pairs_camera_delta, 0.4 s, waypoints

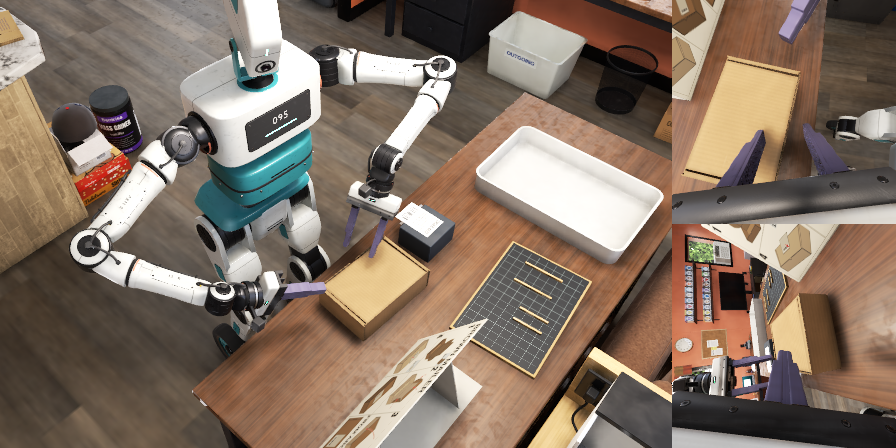R -40 159 1538, 86 -4 51, -39 60 70, 0. L 62 61 1643, -24 85 47, -90 -38 22, 63. Base. Camera 1408, 0 -65 -76

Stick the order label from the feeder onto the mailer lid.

R: position x=+34 y=-9 z=-25 rotation rx=-18.4 ry=-18.9 rz=+3.0 grip=+1 | L: position x=+19 y=-39 z=+30 rotation rx=+0.6 ry=-29.7 rz=-3.2 | base forward=+0 left=+0 turn_left=+0.0
